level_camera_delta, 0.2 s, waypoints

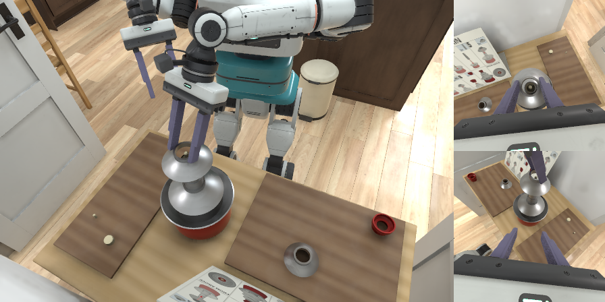R -192 494 608, 19 82 -54, -95 0 -32, 62. L -126 494 400, -29 88 -37, -79 0 62, 51. Base. Camera 1587, -5 78 62, 100 6 0

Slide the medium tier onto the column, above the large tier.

R500500500 L501513501500499500490 B500500500
